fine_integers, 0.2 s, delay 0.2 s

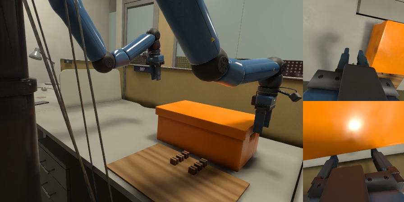R 602 -373 156, 0 0 -100, 100 0 0, 94. L 607 178 287, 18 -1 -98, -1 -100 1, 26. Base. Camera -203 -524 387, 73 65 -21, 68 -74 5
60190,-37265,15634,-22238,-22179,25,9400,60696,17788,28738,31168,-99,2810,2596,0,0,0

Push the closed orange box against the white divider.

60247,-31812,15502,-22058,-21966,-505,9400,60688,17840,28743,31157,-97,2812,2596,-10,3,-2
